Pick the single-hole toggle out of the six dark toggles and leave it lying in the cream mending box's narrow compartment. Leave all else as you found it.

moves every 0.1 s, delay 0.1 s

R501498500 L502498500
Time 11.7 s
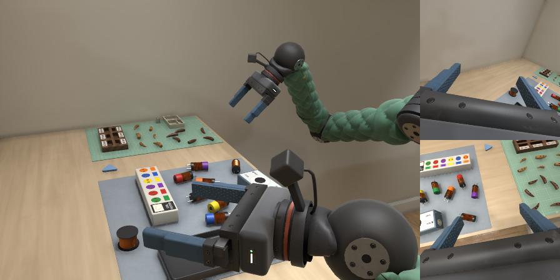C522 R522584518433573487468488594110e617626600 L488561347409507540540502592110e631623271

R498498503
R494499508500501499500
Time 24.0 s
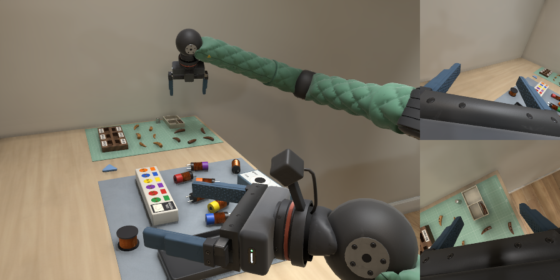C522 R481588590494590543599500514110e597583605 L488561347409507540540502592110e631623271

hold
hold
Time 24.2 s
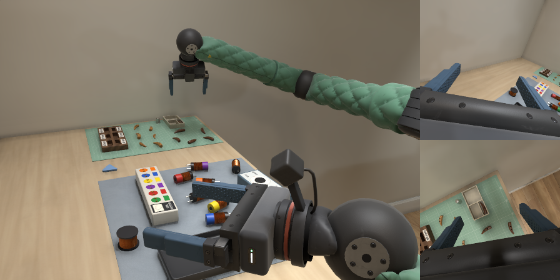C522 R481588590494590543599500514110e597583605 L488561347409507540540502592110e631623271

hold
hold
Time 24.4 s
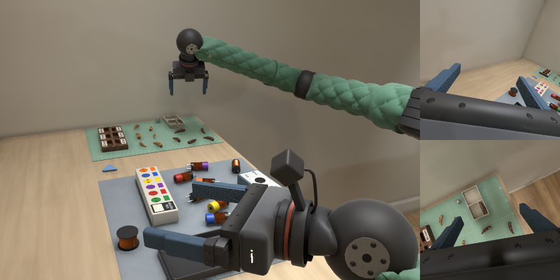C522 R481588590494590543599500514110e597583605 L488561347409507540540502592110e631623271

hold
hold
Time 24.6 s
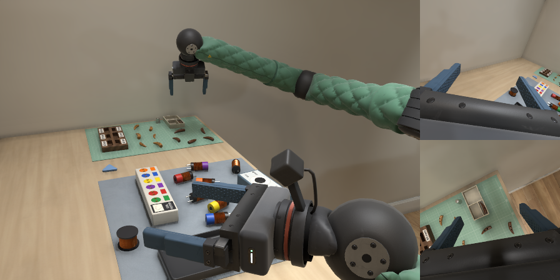C522 R481588590494590543599500514110e597583605 L488561347409507540540502592110e631623271

hold
hold
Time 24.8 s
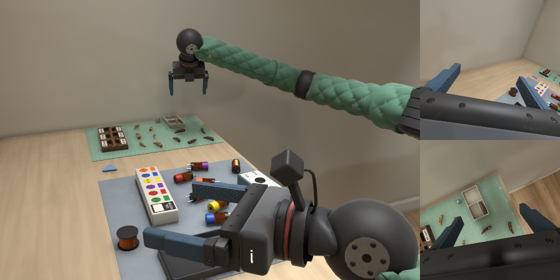C522 R481588590494590543599500514110e597583605 L488561347409507540540502592110e631623271

done
